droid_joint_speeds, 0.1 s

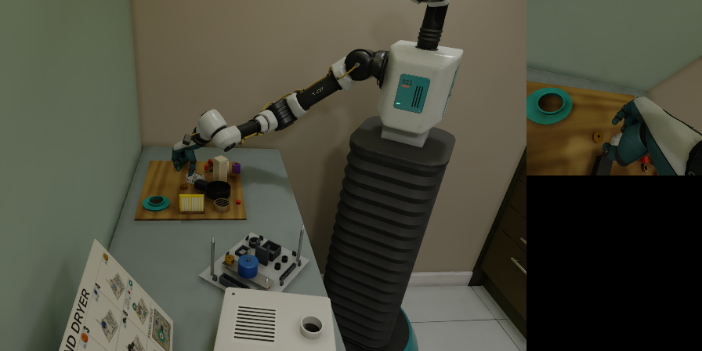R joints 8 48 82 10 -90 84, 377 -635 84, -1 1 -100, -2 -100 -1, 22, tips 15 21 124, 15 73 125, 6 43 74, -10 40 66, -21 39 60. Torso joints 433. Base. Camera 1354 148 761, -79 -39 -48, -48 88 8

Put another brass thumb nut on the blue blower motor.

[0.00, -0.11, -0.17, -0.11, 0.18, 0.00, 0.77, 0.000, 0.000, 0.000, 0.000, 0.000, 0.000, 0.000, 0.000, 0.000, 0.000, 0.000, 0.000, 0.000, 0.000, 0.000, 0.000, 0.000, 0.000, 0.00]
